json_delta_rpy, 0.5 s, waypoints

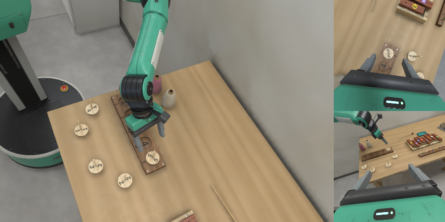R 606 -153 286, 35 79 -51, 92 -39 3, 110. L 740 241 135, 45 0 -89, 0 -100 0, 78. Camera 959 -1 892, -31 40 -86, 61 78 14

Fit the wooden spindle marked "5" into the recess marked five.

{"right": {"position": {"x": 0.4, "y": -0.8, "z": -0.3}}, "left": {"position": {"x": -19.6, "y": -0.6, "z": 34.3}, "rotation": {"roll": -0.2, "pitch": 0.3, "yaw": 0.6}}}
